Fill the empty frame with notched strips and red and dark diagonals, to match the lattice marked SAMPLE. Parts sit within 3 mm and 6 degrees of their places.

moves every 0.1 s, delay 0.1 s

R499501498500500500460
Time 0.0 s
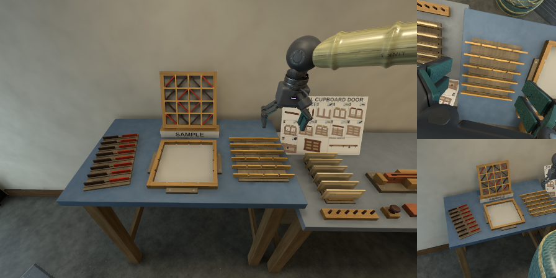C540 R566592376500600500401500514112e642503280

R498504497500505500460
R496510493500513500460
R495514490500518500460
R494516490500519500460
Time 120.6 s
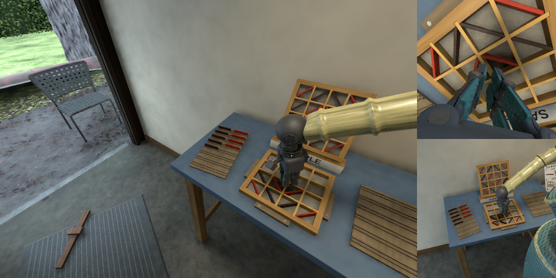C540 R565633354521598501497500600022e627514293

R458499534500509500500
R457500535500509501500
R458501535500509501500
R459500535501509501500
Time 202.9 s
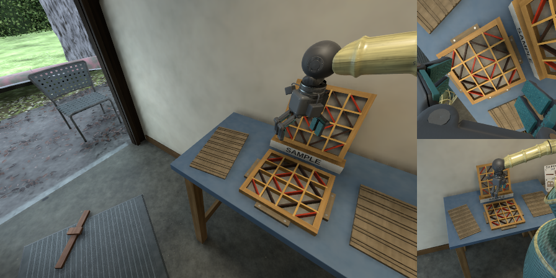C540 R571594366500600500599500512112e635504272

hold
hold
hold
hold
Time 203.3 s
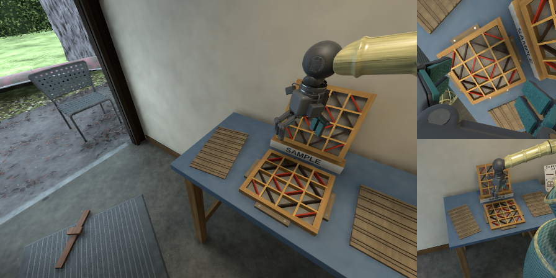C540 R571594366500600500599500512112e635504272

hold
hold
hold
hold
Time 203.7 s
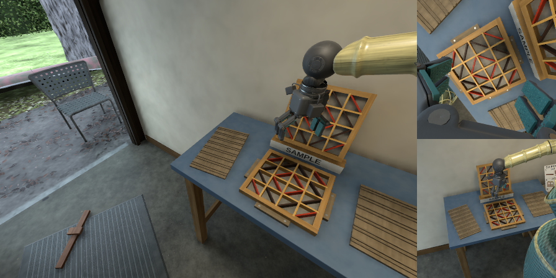C540 R571594366500600500599500512112e635504272

hold
hold
hold
hold
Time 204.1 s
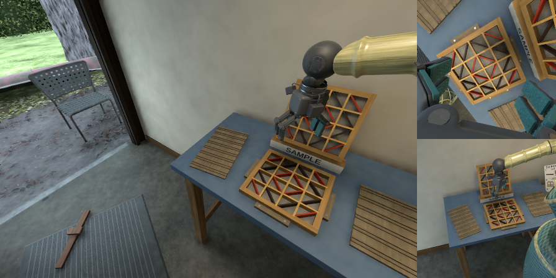C540 R571594366500600500599500512112e635504272

done
